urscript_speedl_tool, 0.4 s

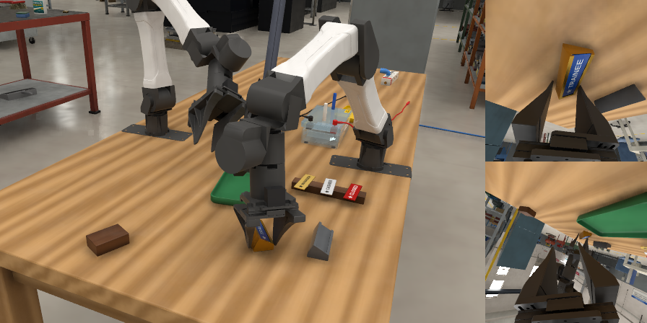R -67 353 868, 1 55 -83, 79 51 35, 42. L 50 439 639, 6 96 -26, 97 -1 22, 44. Camera 454, 2 41 91, 100 -4 0

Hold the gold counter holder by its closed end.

speedl(in_tool([0.000, 0.000, 0.000, 0.00, 0.00, 0.00]), a=5) # right
rq_move(112) # right
speedl(in_tool([0.001, 0.000, 0.002, 0.00, 0.00, 0.00]), a=5) # left
rq_move(133) # left
